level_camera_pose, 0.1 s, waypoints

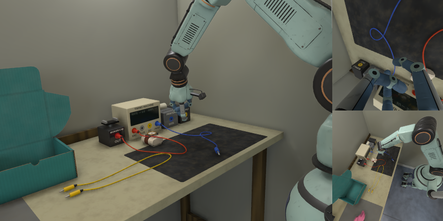R 58 281 1047, 11 90 43, -90 27 -35, 31, tips 0 28 102, 18 11 147, -18 10 147. Base. Camera 391, -1 24 97, 100 5 0
R515570512511590543410527465031t500500500i500500500m500500500 B500500500

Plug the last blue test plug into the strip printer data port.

R517570509518592535404524485031 B500499500
